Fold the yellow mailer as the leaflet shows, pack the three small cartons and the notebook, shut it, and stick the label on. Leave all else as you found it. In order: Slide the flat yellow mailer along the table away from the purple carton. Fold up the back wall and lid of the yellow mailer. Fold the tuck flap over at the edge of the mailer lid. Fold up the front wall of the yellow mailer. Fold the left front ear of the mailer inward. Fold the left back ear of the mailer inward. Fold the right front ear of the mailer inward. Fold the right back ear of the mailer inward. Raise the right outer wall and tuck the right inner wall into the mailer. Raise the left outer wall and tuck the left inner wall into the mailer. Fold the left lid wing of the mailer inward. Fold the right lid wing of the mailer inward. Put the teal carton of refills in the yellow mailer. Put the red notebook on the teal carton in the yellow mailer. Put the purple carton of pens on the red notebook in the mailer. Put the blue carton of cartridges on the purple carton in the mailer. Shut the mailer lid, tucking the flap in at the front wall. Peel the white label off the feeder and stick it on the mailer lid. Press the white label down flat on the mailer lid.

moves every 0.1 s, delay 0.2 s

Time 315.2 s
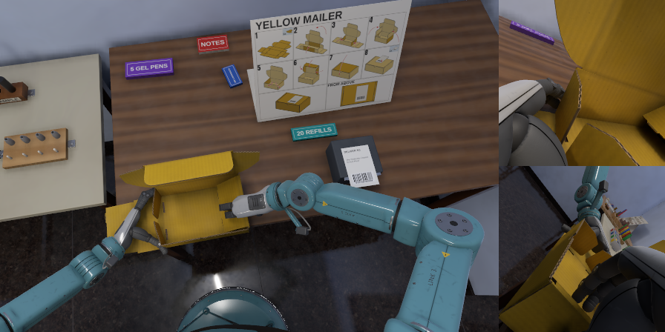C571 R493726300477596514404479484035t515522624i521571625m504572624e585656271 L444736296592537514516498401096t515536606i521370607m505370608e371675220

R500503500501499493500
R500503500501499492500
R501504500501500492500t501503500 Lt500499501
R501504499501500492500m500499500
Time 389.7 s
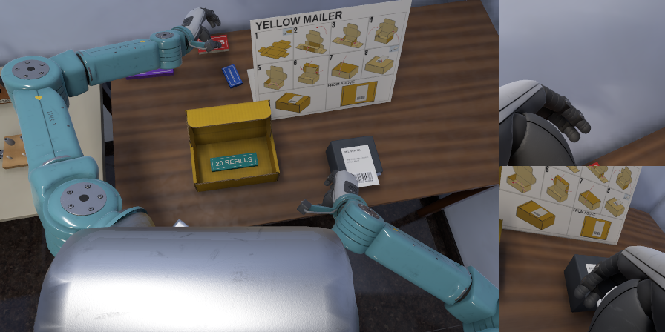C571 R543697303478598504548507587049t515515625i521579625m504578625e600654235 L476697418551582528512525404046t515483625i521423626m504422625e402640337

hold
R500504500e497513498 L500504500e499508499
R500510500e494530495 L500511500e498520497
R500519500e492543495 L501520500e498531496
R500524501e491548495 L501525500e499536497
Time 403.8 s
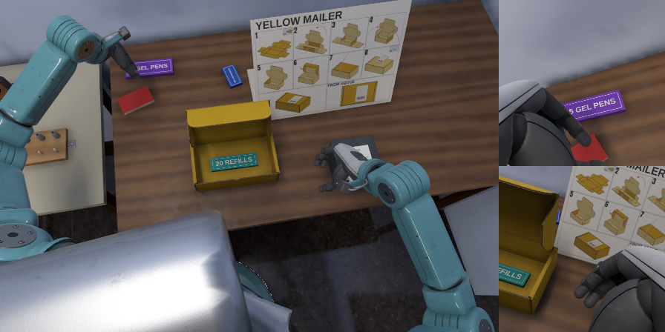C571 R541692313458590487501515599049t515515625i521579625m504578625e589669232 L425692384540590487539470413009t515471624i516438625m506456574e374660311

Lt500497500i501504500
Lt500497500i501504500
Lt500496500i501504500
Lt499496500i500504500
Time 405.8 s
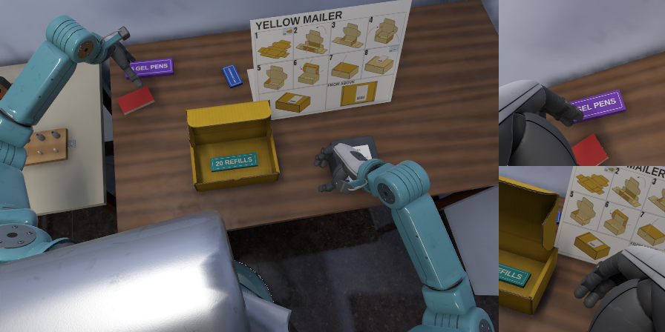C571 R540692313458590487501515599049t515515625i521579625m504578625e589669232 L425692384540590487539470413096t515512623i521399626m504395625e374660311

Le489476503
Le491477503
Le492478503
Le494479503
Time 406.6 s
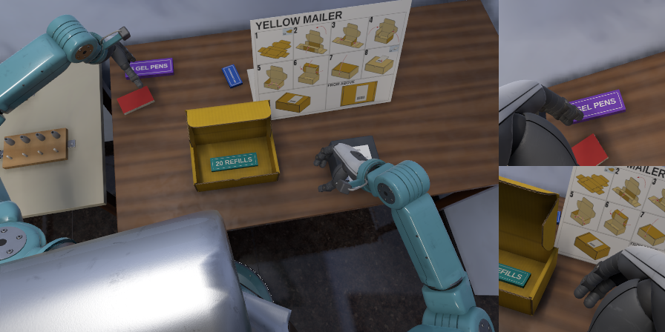C571 R540692313458590487501515599049t515515625i521579625m504578625e589669232 L425692384540590487539470413096t515512623i521399626m504394625e367642313

Le499484502
Le500483503
Le500484502
Le501484503
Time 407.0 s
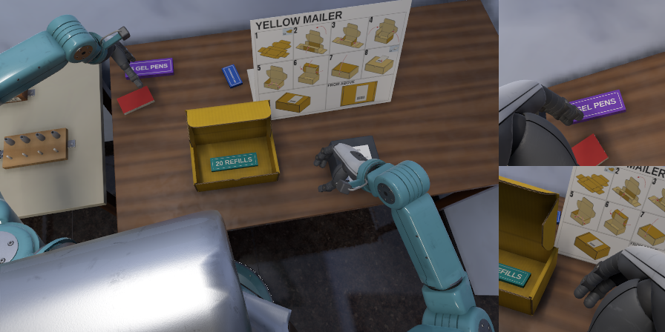C571 R540692313458590487501515599049t515515625i521579625m504578625e589669232 L425692384540590487539470413096t515512623i521399626m504394625e366635314

hold
hold
hold
hold
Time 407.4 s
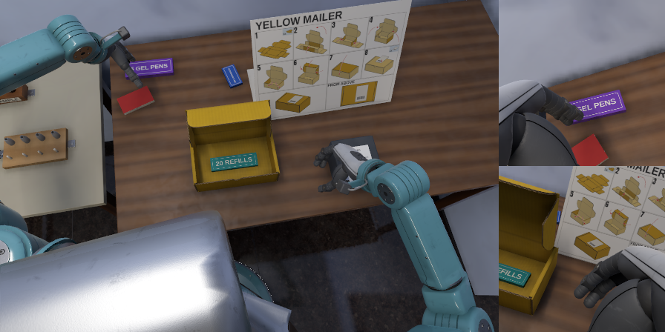C571 R540692313458590487501515599049t515515625i521579625m504578625e589669233 L425692384541590487539470413096t515512623i521399626m504394625e366629315

L496511501502499506500t500496501i501500499m500505500
L492523502503499511500m500502500
L490531502504499514500i500498499m500502500
L488532502505498516500i500497499m500502501
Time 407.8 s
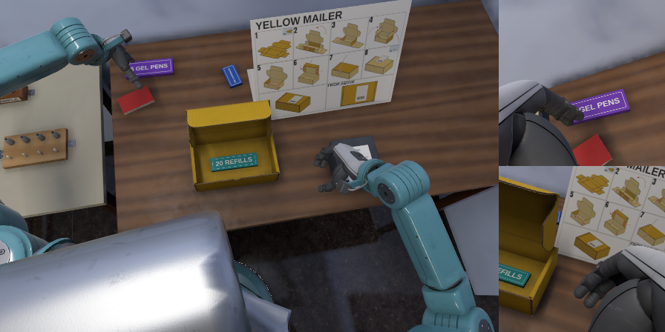C571 R540692313458590487501515599049t515515625i521579625m504578625e589669233 L424695385536593489541473413096t515510624i521401626m504396625e367629315

L488533502505498517500m500502500e514508510
L489533502505498516500
L490530502505498515500
L491526502504498513500
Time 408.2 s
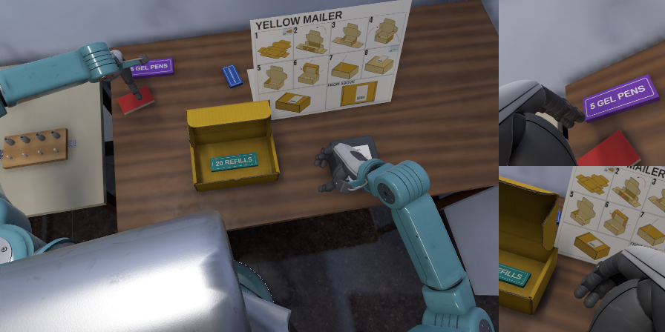C571 R540692313458590487501515599049t515515625i521579625m504578625e589669233 L418709386514599495547489413093t515508624i521403627m504398625e371633319

L495515501
L498506500501500503500
hold
L501500500500500500500
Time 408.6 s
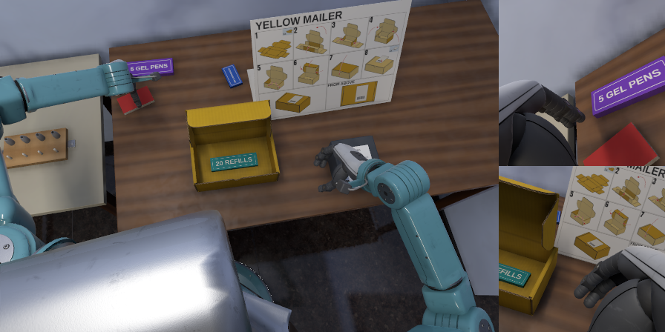C571 R540692313458590487501515599049t515515625i521579625m504578625e589669232 L415718387500600500550500413092t515508624i521403627m504398625e377637322

hold
L499507502t500494500i500498498m500506500
L495519505
L494530507t500494500m500506500
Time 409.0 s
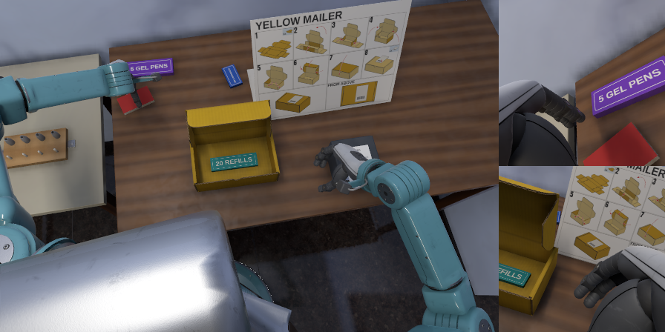C571 R540692313458590487501515599049t515515625i521579625m504578625e589669232 L415718387500600500550501413092t515508624i521403627m504399625e377637322

L494536507t500495500m500505500
L495535506500499500500t500494500m500505500e515515505
L496529505t500494500i500495498m500505500
L498518503t500494500i501491498m500505500
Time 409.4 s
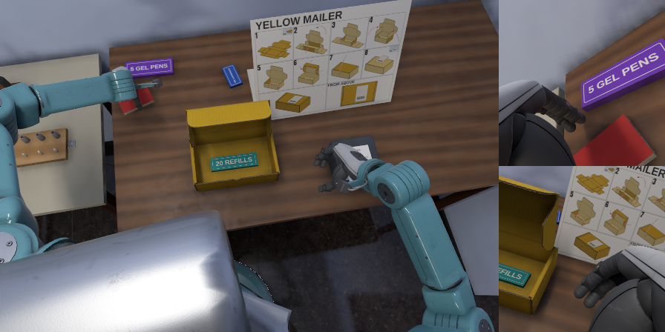C571 R540692313458590487501515599049t515515625i521579625m504578625e589669232 L412732390500600500550500414078t515499624i521405627m504408625e382644323

L499509501t500495500m500505500
Lt500495500m500505500
Lt500495500m500505500
Lt500495500i500498499m500505500
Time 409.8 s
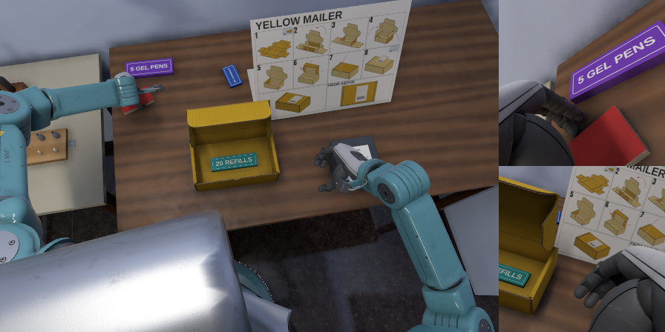C571 R540692313458590487501515599049t515515625i521579625m504578625e589669233 L412737391500600500551500414072t515493624i521399626m504412625e385647324

Lt500495500m500505500
Lm500505500
Lt500496500m500505500
Lt500497500i500498499m500501500
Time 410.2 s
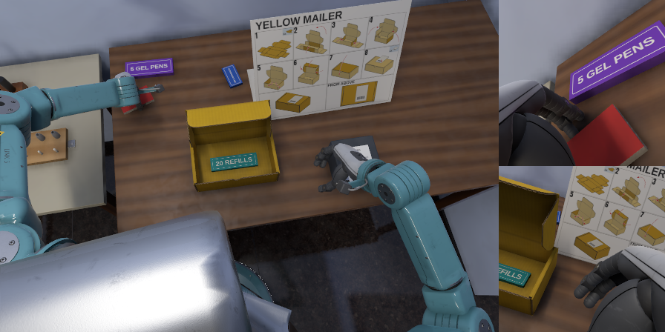C571 R540692313458590487501515599049t515515625i521579625m504578625e589669233 L412737391500600500551500414066t515490624i521400626m504418625e385647324

Lt500493500i500501500m500501500
Lt501488500i500503501m500502500
Lt501488499m500503499
Lm500505499
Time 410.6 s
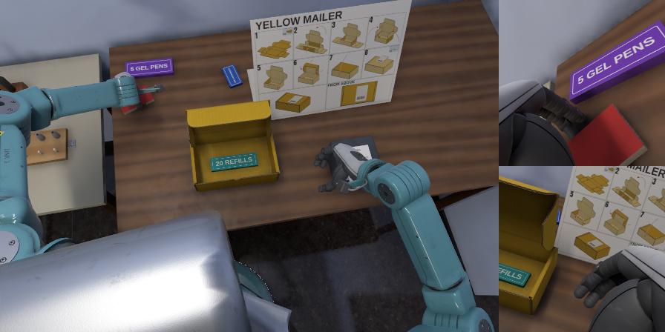C571 R540692313458590487501515599049t515515625i521579625m504578625e589669233 L412737391500600500551500414062t515488624i521404627m504418625e385647324

Lt500491499i500501500m500508499
Li500502500
hold
hold
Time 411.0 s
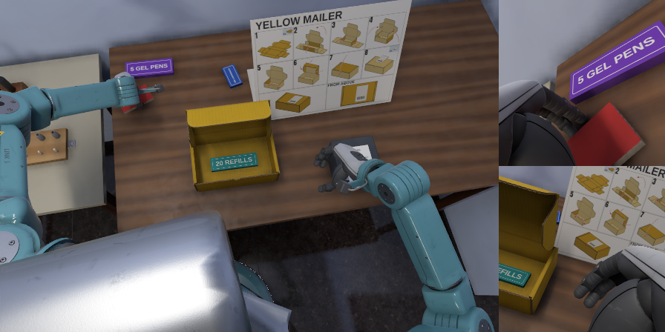C571 R540692313458590487501515599049t515515625i521579625m504578625e589669233 L412737391500600500551500414059t516485624i521405627m504417625e385647324

Lt499491499m501509499
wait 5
L500500500t498489498i500501500m500510498
L500499500
Lt498490499i500502501
hold
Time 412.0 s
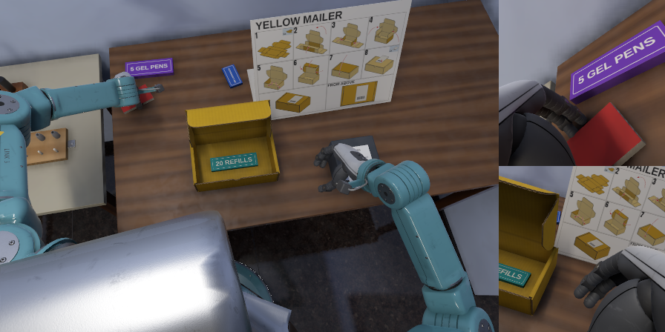C571 R540692313458590487501515599049t515515625i521579625m504578625e589669233 L412737391500600500551500414058t515485624i521407627m504417625e385647324

hold
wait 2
Li501497500m501509499
Li501505501
Li501505501
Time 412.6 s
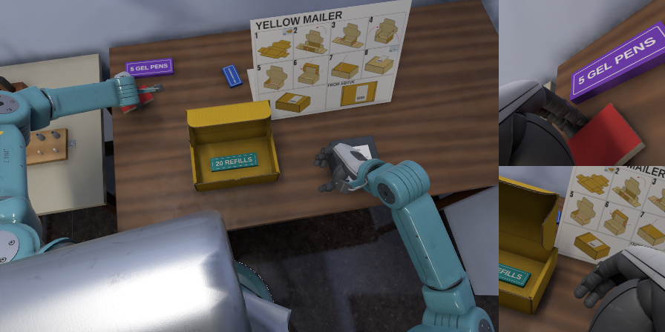C571 R540692313458590487501515599049t515515625i521579625m504578625e589669233 L412737391500600500551500414058t515485624i521408628m504417625e385647324

hold
Lm500508499
hold
Li501500500
hold
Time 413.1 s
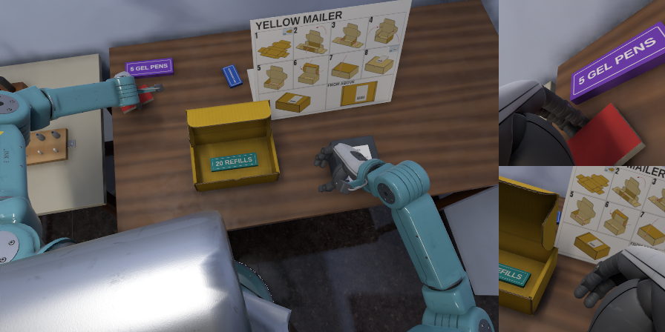C571 R540692313458590487501515599049t515515625i521579625m504578625e589669233 L412737391500600500551500414056t515485624i522412629m504416626e385647324

hold
L501499500t500501500i498488496m500501499
L501497500
L500496500i499490497
L499496500t500501500i500494498m500501500
L500495500
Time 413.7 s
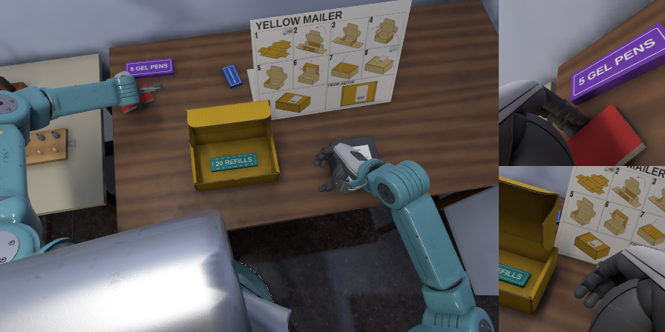C571 R540692313458590487501515599049t515515625i521579625m504578625e589669233 L412736391500600500551500414061t515487624i521406627m504416625e384646324

L500494500
L500491500t501496500i500494499
L500491500t501491499i500497499m500503499
L500494500t501487498i500502500m501504499
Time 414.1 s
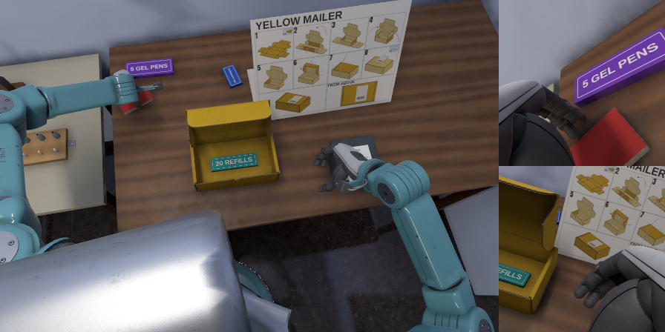C571 R540692313458590487501515599049t515515625i521579625m504578625e589669233 L412734391500600500551500414062t515487624i521405627m504416625e383645323

Lt500499500i500499499m500504500
Lt499500501i500501499m500504501
Lt499500501m500504501
Lt500499500i500503499m500505500
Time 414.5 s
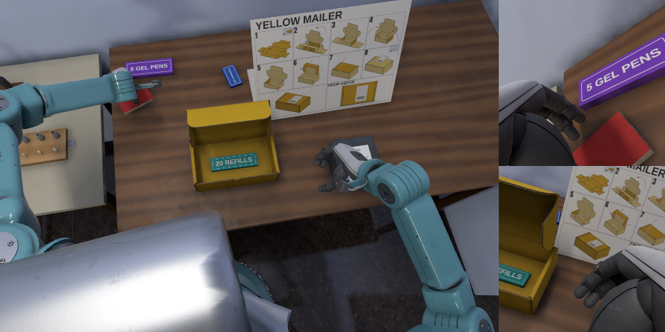C571 R540692313458590487501515599049t515515625i521579625m504578625e589669233 L412732391500600500551500414052t516479624i521403626m504420625e382644323

Lt500498500i500504500m500505500
Lt500498500i500504500m500505500
Li500505500m500505500
Lt500498500i500504500m500505500
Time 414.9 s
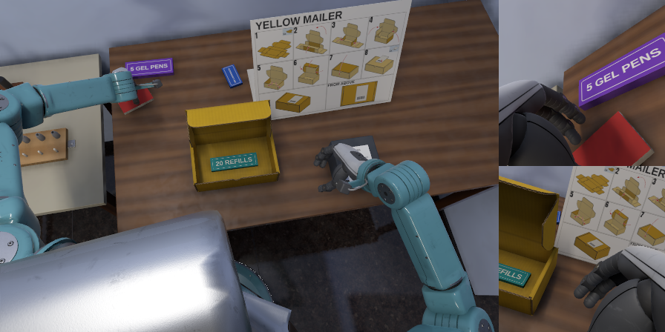C571 R540692313458590487501515599049t515515625i521579625m504578625e589669233 L412732391500600500551500414047t515478624i521407625m504426625e382644323

Lt500498500i500505500m500505500
Lt500498500i500505500m500505500
Lt500497500i500505500m500505500
Lt500497500i500505500m500505500
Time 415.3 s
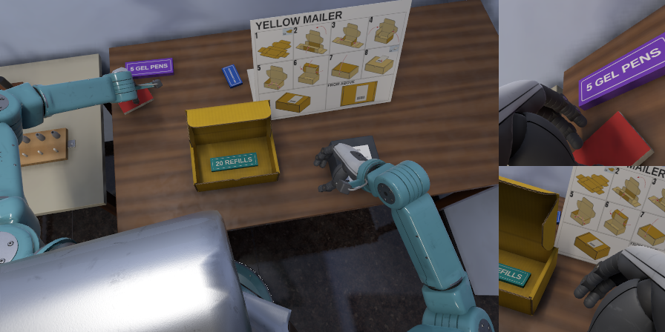C571 R540692313458590487501515599049t515515625i521579625m504578625e589669233 L412732391500600500551500414038t515476624i521413625m504433625e382644323

Lt500497500i500505500m500505500
Lt500497500i500505500m500505500
Lt500497500i500505500m500506500
Lt500496500i500505500m500506500
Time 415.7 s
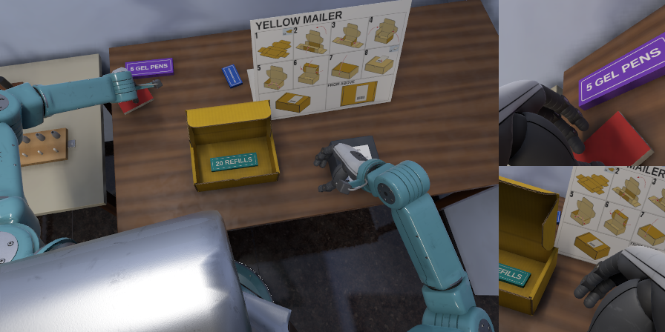C571 R540692313458590487501515599049t515515625i521579625m504578625e589669233 L412732391500600500551500414029t515473624i521419625m504439626e382644323

Lt500496500i500505500m500506500
Lt500496500i500505500m500506500
Lt500496500i500505500
Lt500496500i500505500
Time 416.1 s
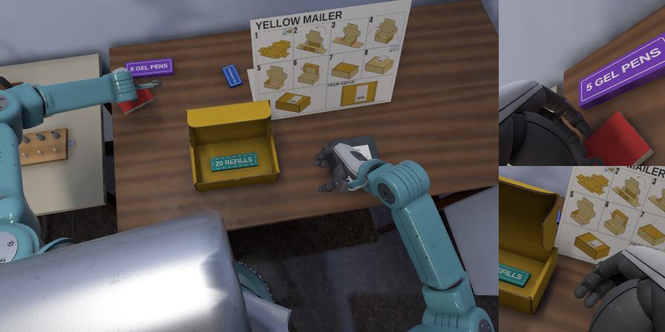C571 R540692313458590487501515599049t515515625i521579625m504578625e589669233 L412732391500600500551500414018t515469624i521425625m504446626e382644323

Lt500496500i500505500
Lt500496500i500505500
Lt500496500i500505500
Lt499495500i500505500
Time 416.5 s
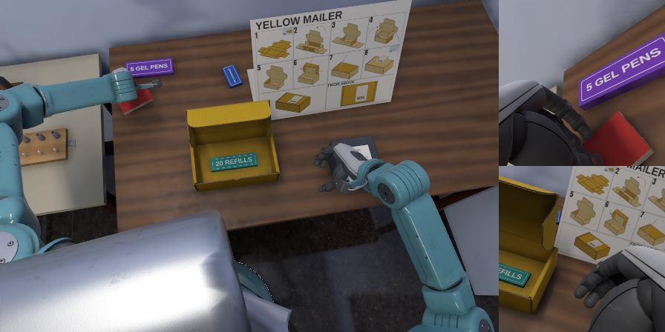C571 R540692313458590487501515599049t515515625i521579625m504578625e589669233 L412732391500600500551500414009t516464624i521432625m504449626e382644323

Lt499503500i500507500m500490500
Lt500511500i500499500
Li500492500m500486500
Lt501515500i500486500m500486500
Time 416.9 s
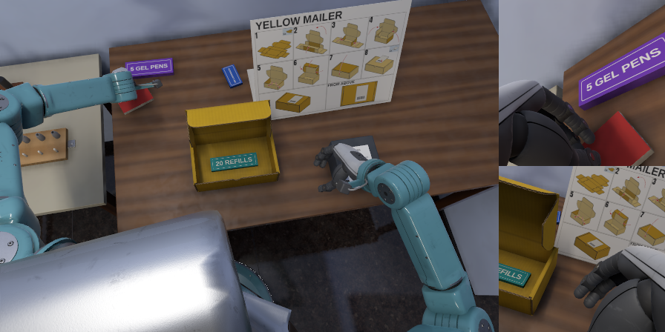C571 R540692313458590487501515599049t515515625i521579625m504578625e589669233 L412732391500600500551500414006t515462625i521438626m504444626e382644323

Lt500520500i500484500m500484500
Lt500522500i500484500m500483500
Lt499521500i500482500m500481500
Lt500518500i500483500m500479500
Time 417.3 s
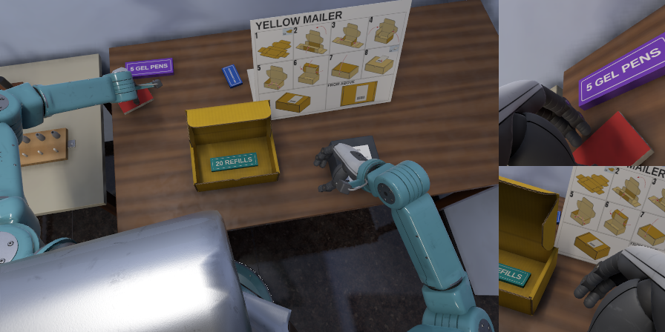C571 R540692313458590487501515599049t515515625i521579625m504578625e589669233 L412732391500600500551500414043t515483625i521422626m504426626e382644323

Lt500517499i500482499m500483501
Lt500513498i500487498m500484499
L500500501t500497500i500503500m500503499
L499500501500499500500t500490500i500512500
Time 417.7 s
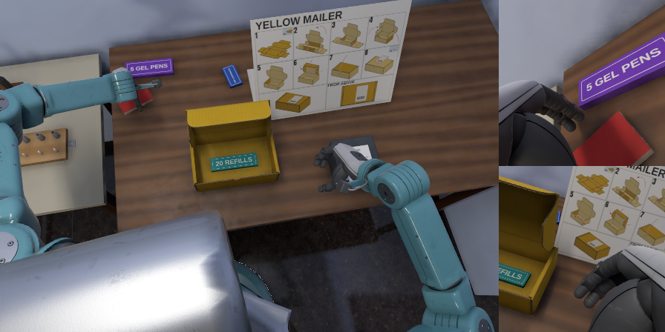C571 R540692313458590487501515599049t515515625i521579625m504578625e589669233 L412732391500600500551500414092t515507624i521398625m504402626e382644323

L499500501500498500500t500494501m500510500
L499501501t500496500i500504498
Lt500497500i500499499
L499502500t500499500i500501500
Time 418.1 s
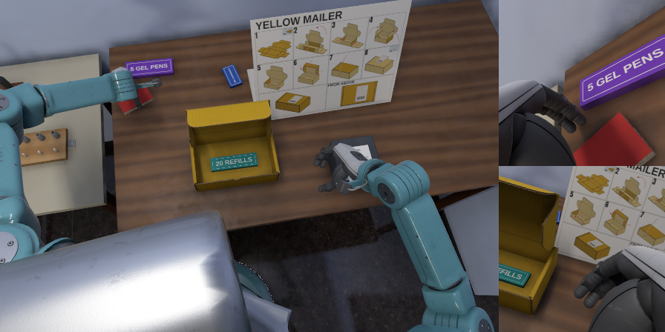C571 R540692313458590487501515599049t515515625i521579625m504578625e589669233 L411732391500600500552500415078t515501625i521409626m504408625e383644323

L500503500t500495500i500505500m500502499
L500504500t500501500i500501500m500500499
L500504500t500496500i500503500m500501500
L500505500t500500499i500498500m500499500
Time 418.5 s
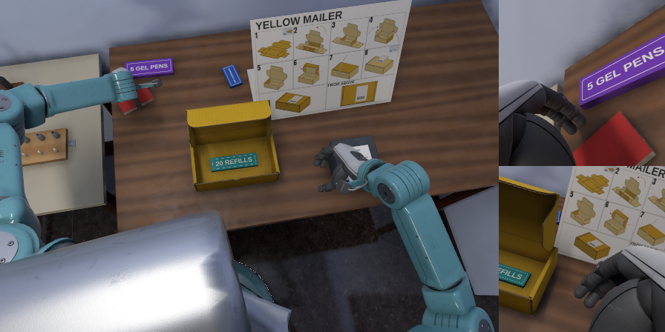C571 R540692313458590487501515599049t515515625i521579625m504578625e589669233 L411733391500600500552500415071t515497625i521411625m504410625e383645323

L500505500
L501506500m500499500
L501505500t500501500
L500505500
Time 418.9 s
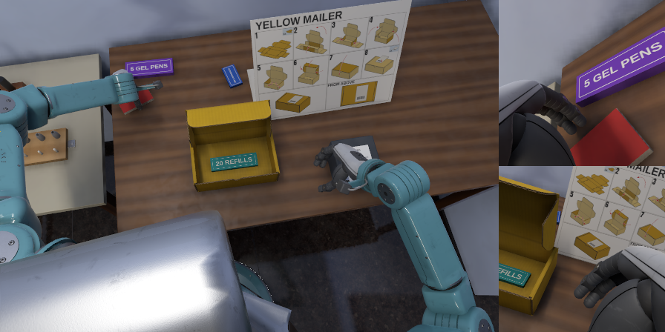C571 R540692313458590487501515599049t515515625i521579625m504578625e589669233 L411735391500600500552500415072t515496624i521410625m504410625e384646324

L499504500
L499503500
hold
L500501500
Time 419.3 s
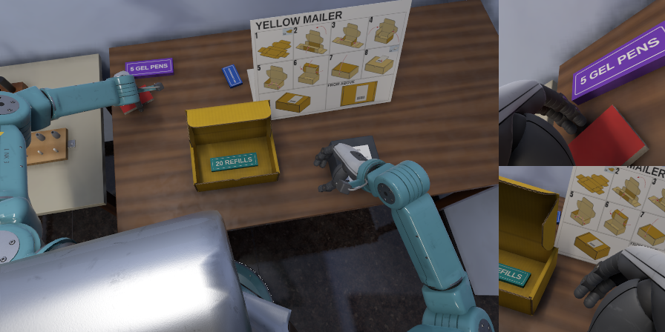C571 R540692313458590487501515599049t515515625i521579625m504578625e589669233 L411737391500600500552500415073t515497624i521410625m504409625e385647324

hold
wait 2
Lt500494500i500505500m500505500
hold
Lt500494500i500505500m500505500
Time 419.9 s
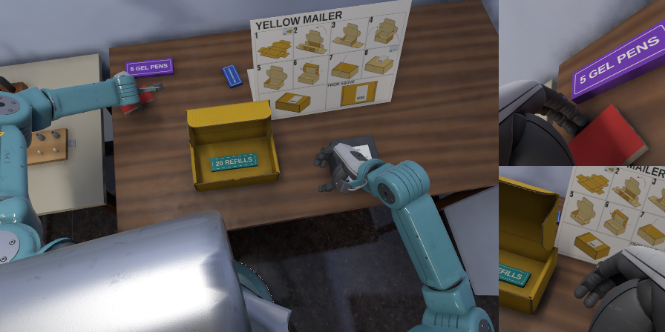C571 R540692313458590487501515599049t515515625i521579625m504578625e589669233 L411737391500600500552500415073t515497624i521410625m504409625e385647324

Lt500495500i500505500m500505500
Lt500495500i500505500m500505500
Lt500495500i500505500m500505500
Lt499500500i500501500m500505500
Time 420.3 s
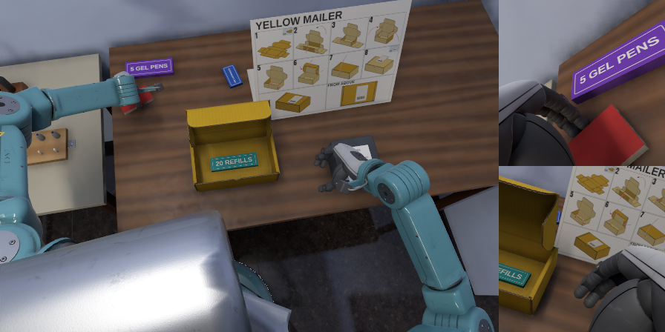C571 R540692313458590487501515599049t515515625i521579625m504578625e589669233 L411737391500600500552500415058t515490624i521417625m504416625e385647324

Lt500499500m500500501
Lt500494500i500503500m500501500
Lt501488499i500507499m500502499
L500500500t501485499i500509499m500503499
Lm500504499
Lt501486499i500509500m500505500
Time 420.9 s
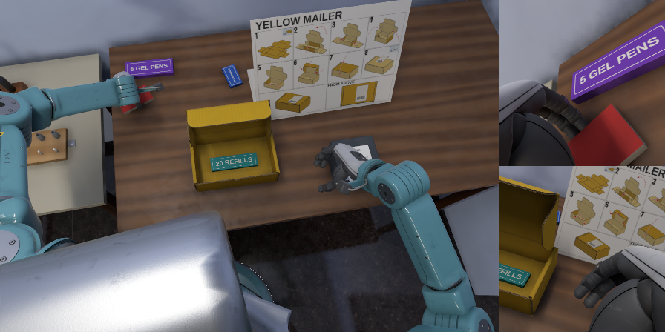C571 R540692313458590487501515599049t515515625i521579625m504578625e589669233 L411737391500600500552500415053t515488624i521419625m504419625e385647324

hold
Lm500505499
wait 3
L501488499
L502474497e489484499
L505464490499500499500e484478497
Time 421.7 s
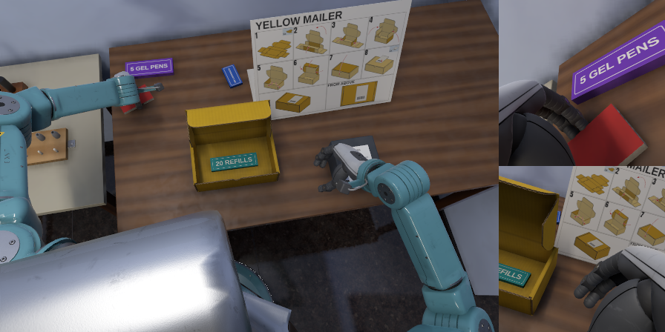C571 R540692313458590487501515599049t515515625i521579625m504578625e589669233 L411737391500600500552500415053t516488624i521419626m504419625e385647324

L509461481497500498500e481477494
L511463470493499496500
L512468460489499493500
L514473455487499492500
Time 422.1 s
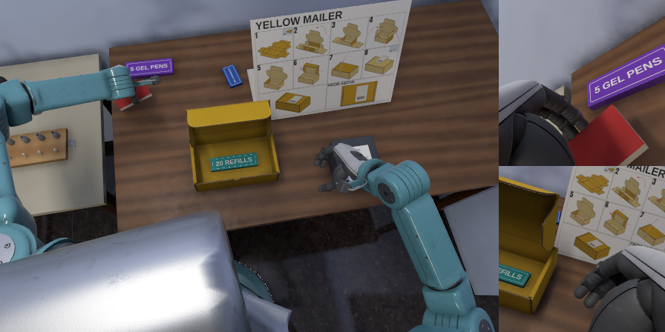C571 R540692313458590487501515599049t515515625i521579625m504578625e589669232 L414722385502600498552497415053t516488624i521420626m504419625e379640322

L516475453487500492500
L517478452488500493500
L519480451489501493500
L522482451490501494500
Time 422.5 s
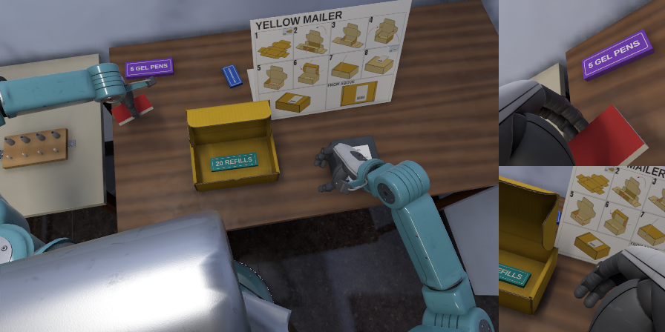C571 R540692313458590487501515599049t515515625i521579625m504578625e589669232 L421709363513597480552476418053t516488624i521420626m504419625e368633316

L524485451491502495500e495492497
L527488452493502496500
L529490453494503497500
L534493454496504498500
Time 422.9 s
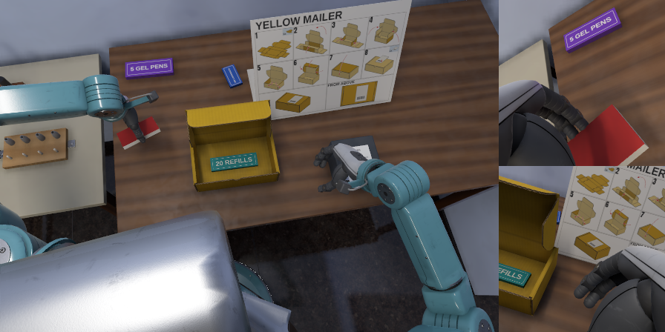C571 R540692313458590487501515599049t515515625i521579625m504578625e589669232 L430703343519593469547463420053t516488624i521419626m504419625e366630314

L537495456498505499500
L542499460501506500500
L546501466504507501500e547509530
L550504473507509502500e561511531
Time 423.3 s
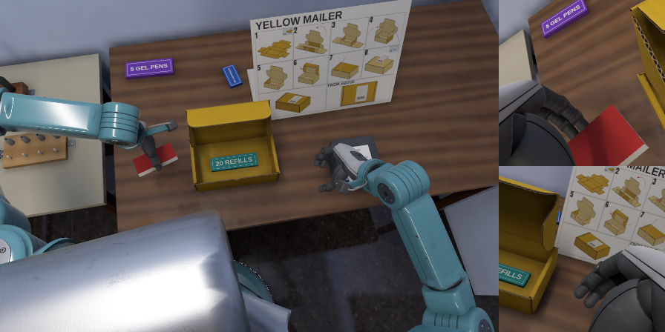C571 R540692313458590487501515599049t515515625i521579625m504578625e589669233 L445700324518592465541461418053t516488624i521419626m504419625e375633321

L553506480509510503500e571514527
L556509489511511504500e577513521
L556509497514511504500e577510512
L554509506515511504500e572506503
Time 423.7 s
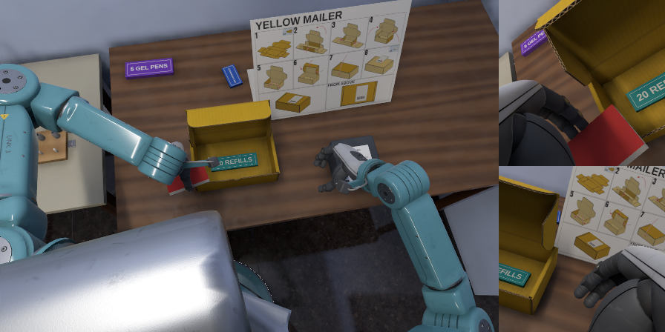C571 R540692313458590487501515599049t515515625i521579625m504578625e589669232 L463702316511596473532471410053t516488624i521419626m504419625e395637330

L551510513515511504500
L541512522513509504500
L528514529510507503500
L512517537506504501500
